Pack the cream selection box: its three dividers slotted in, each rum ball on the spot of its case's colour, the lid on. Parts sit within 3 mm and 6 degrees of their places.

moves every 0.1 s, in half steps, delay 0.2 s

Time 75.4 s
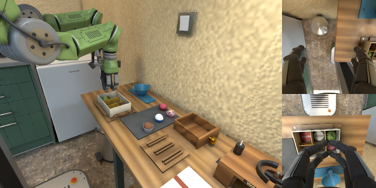C527 R466568408490599507445488583012t518485647i518513647m482513647r482486647e436508335 L436555467501600500556500417126t518574647i518426647m482426647r482574647e383496411

R605496482495500492500
R603498482495500490500
R603500482495500490500
R605498482495500492500
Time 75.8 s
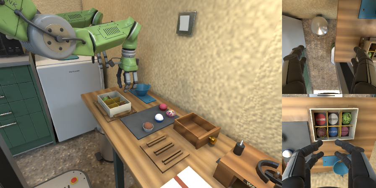C527 R488567404494600504445493583031t518476647i518523647m482524647r482477647e445506341 L437555467500600500556500417126t518574647i518426647m482426647r482574647e383496411

R605500482495500492500
R605504484497500492500
R603510484497500494500
R593522483
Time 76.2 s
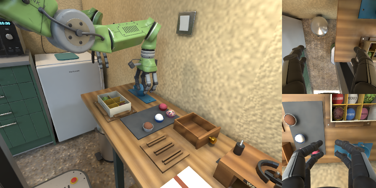C527 R511567401498600501444498583031t518476647i518524647m482524647r482476647e457503346 L436555467501600500556500417126t518574647i518426647m482426647r482574647e383496411

R577536487500500496500
R549542491
R522536494
R504522498
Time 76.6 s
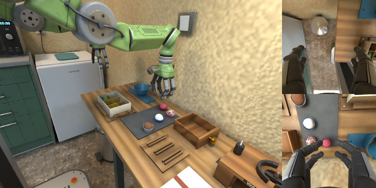C527 R527574398499600500444499583031t518476647i518524647m482524647r482476647e468499350 L437555467500600500556500417126t518574647i518426647m482426647r482574647e383496411

hold
hold
hold
hold
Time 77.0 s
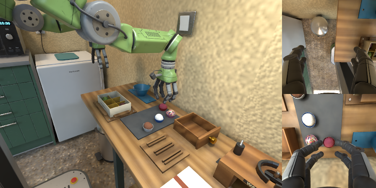C527 R528577398500600500444500583031t518476647i518524647m482524647r482476647e469499351 L436555467500600500556500417126t518574647i518426647m482426647r482574647e383496411

R498512498
R498524498
R498532498
R500530498
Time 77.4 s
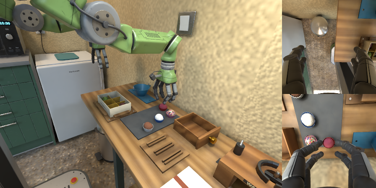C527 R528580398500600500444500583031t518476647i518524647m482524647r482476647e469499351 L437555467500600500556500417126t518574647i518426647m482426647r482574647e383496411

R498526498
R500516498
R498508498
hold
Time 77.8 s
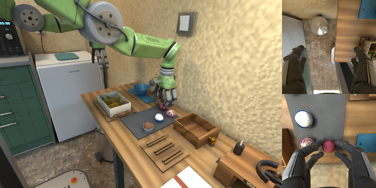C527 R528585398500600500444500583031t518476647i518524647m482524647r482476647e470499352 L437555467500600500556500417126t518574647i518426647m482426647r482574647e383496411

hold
Rt500504500i500496500m500497500r500503500
Rt500510500i500491500m500491500r500509500
Rt500506500i500489500m500489500r500511500
Rt500507500i500494500m500495500r500506500
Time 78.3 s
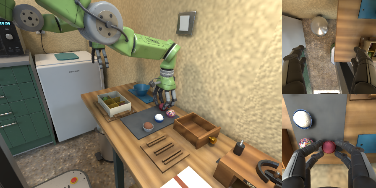C527 R528585398500600500444500583024t518480647i518521647m482521647r482479647e470499352 L437555467500600500556500417126t518574647i518426647m482426647r482574647e383496411

Rt500504499i500495499m500495499r500505499
Rt500505498i500494497m500495497r500506497
hold
hold
Rm500494498
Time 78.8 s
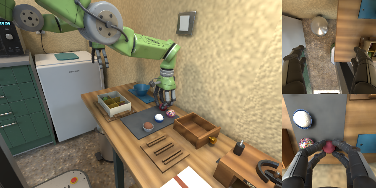C527 R528586398500600500444500583013t518486646i518515647m482517646r482484647e470499352 L437555467500600500556500417126t518574647i518426647m482426647r482574647e383496411

hold
hold
hold
R498480498
R496460498
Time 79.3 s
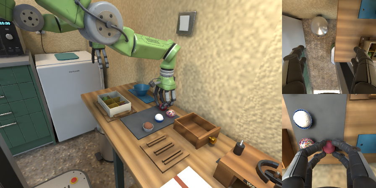C527 R528585398500600500444500583013t518486646i518515647m482516646r482484647e470499352 L437555467500600500556500417126t518574647i518426647m482426647r482574647e383496411

R478440496498498500500
R455434492496498500500
R429446489494500499500
R408466487492500499500
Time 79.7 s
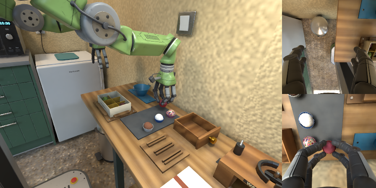C527 R526576398500600500444501583013t518486646i518515646m482516646r482484647e465501349 L437556467500600500556500417126t518574647i518426647m482426647r482574647e383496411

R394484484490500499500
R392494484490500499500
R392500484488500499500
R392502484488500499500
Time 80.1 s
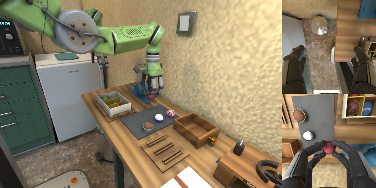C527 R507570395502600494444506582013t518486646i518515646m482516646r482484647e450505342 L436555467500600500556500417126t518574647i518426647m482426647r482574647e383496411

R392502484490500501500
R394504484494500501500
R400508483496500500500
R410516484
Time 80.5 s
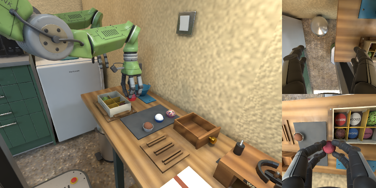C527 R482570392504599487444513582013t518486646i518515646m482516646r482484647e438507334 L437555467500600500556500417126t518574647i518426647m482426647r482574647e383496411

R439526490
R469536495498500502500
R490536497
R496532500
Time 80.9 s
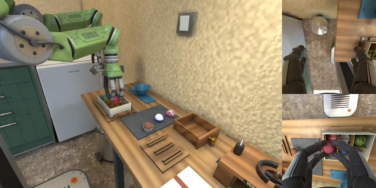C527 R469574390504599486444514582012t518486646i518515646m482516646r482484647e433509329 L436555467500600500556500417126t518574647i518426647m482426647r482574647e383496411

R498526498
R498516498
Rt500501500i500497499m500497499r500504499
Rt500498500i500501500m500499500r500500499
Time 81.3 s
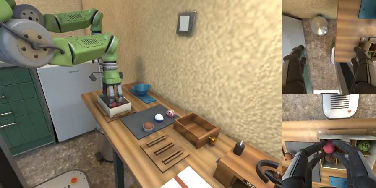C527 R468581390503599485444514581012t518486646i518515646m482516646r482484647e433510330 L437556467500600500556500417126t518574647i518426647m482426647r482574647e383496411

R500500498t500496500i500503500m500502500r500498500
R500500498t500496500
Rt500497500i500504500m500502500r500498500
Ri500502500r500499500
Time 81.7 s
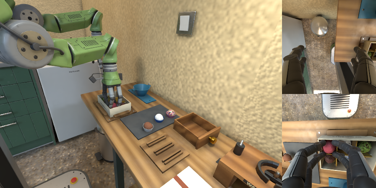C527 R468581390503599485444514581017t518484646i518516646m482517646r482483646e433510330 L436555467500600500556500417126t518574647i518426647m482426647r482574647e383496411

Ri500501500
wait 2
Rt500502500i500498500m500498500r500502500
R498500498t500504500i500495500m500496500r500505500
R498502498t500504500m500496500
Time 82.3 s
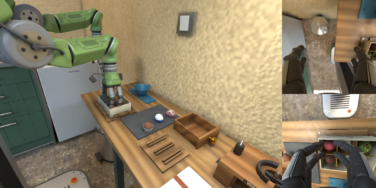C527 R468581390503599485444514581020t518482646i518518646m482518646r482482646e433510330 L436555467500600500556500417126t518574647i518426647m482426647r482574647e383496411

R500502498t500502500i500498500m500498500r500502500
R500502498t500503499i500495498m500495498r500505498
R500502496t500503499i500495498m500495498
R498502496
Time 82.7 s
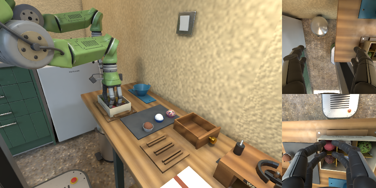C527 R468581390503599485444514581012t518486646i518514646m482514646r482486646e433510330 L436555467500600500556500417126t518574647i518426647m482426647r482574647e383496411

R498502498m500498500
Rt500501500m500499500r500501500
R500500498m500499500r500501500
Ri500499500r500501500
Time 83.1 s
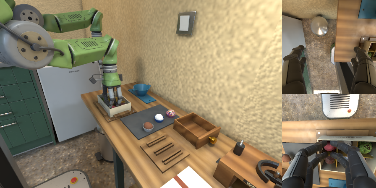C527 R468582389503599485444514581005t518489645i518510645m482510645r482490645e433510330 L436555467500600500556500417126t518574647i518426647m482426647r482574647e383496411

Rt500501500m500499500r500501500
Ri500499500m500499500r500501500
Ri500499500r500501500
Rt500501500i500498500m500499500r500501500
Rm500499500r500501500
Rm500499500r500501500
Rt500501500m500499500r500501500
Ri500499500m500499500r500501500
Rt500501500m500499500r500501500
Ri500499500
Rt500501500i500499500m500499500r500501500
Ri500499500m500498500r500502500
Ri500499500
Rt500501500i500498500
hold
Rm500498499r500502499
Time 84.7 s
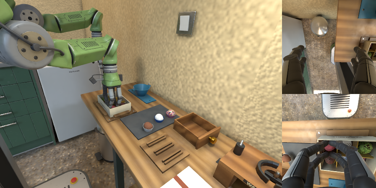C527 R468582389503599485444514581000t518492646i518507645m482507645r482493645e433510330 L436555467500600500556500417126t518574647i518426647m482426647r482574647e383496411

Rt500503501i500498501m500498501r500502501
hold
Rt500504501i500497501m500497501
Rt500503499i500496499m500497499r500503499
R500496498t500505498i500493498m500494498r500506498
R500492498t500505497i500493497m500494497r500507497
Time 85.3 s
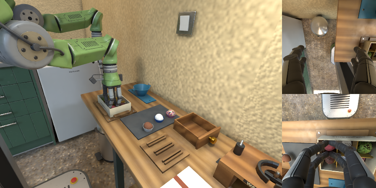C527 R468582389503599485444514581000t518493648i518506647m482507647r482493647e433510330 L436555467500600500556500417126t518574647i518426647m482426647r482574647e383496411

R500488498
R498486498
Rm500494498r500506498
hold
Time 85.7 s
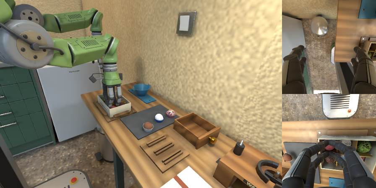C527 R468580389503599486444514582000t518494647i518506647m482506646r482494647e433510329 L437555467500600500556500417126t518574647i518426647m482426647r482574647e383496411

hold
Ri500494497
R500496498t500504498m500495497
R502480498
R512466497502500500500i500495498r500505498
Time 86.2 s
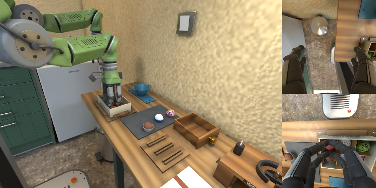C527 R468579389503599485444514581000t518494647i518506647m482506647r482494647e433510329 L437555467500600500556500417126t518574647i518426647m482426647r482574647e383496411

R540462494t500498499i500501499m500501499r500499499
R571468491504502502500t500489500i500512500m500511500r500489500
R594478491506500501500t500483500i500518500m500517500r500482500
R603490488506500501500t500485500
